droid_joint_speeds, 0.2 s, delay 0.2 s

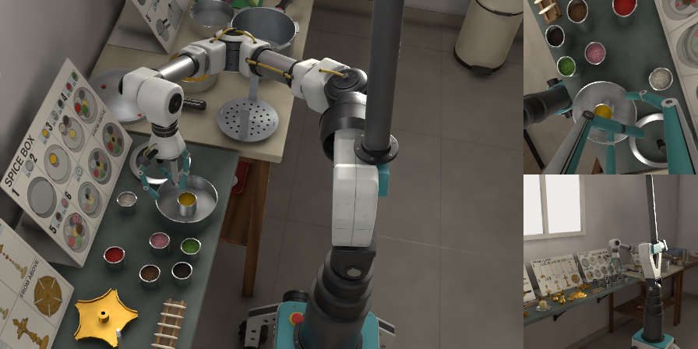R joints 76 42 -63 110 -94 103 -59, 454 -89 76, -8 12 -99, 55 -82 -14, 74, tips 0 53 155, 33 19 200, -33 19 199. Torso joints 249. Camera 246 1029 1479, 0 -66 -76, -99 -9 8

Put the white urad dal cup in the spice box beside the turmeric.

[0.39, -0.14, -0.45, -0.17, -0.16, -0.16, -0.53, 0.58, 0.000, 0.000, 0.000, 0.000, 0.000, 0.000, 0.000, 0.000, 0.000, -0.004]
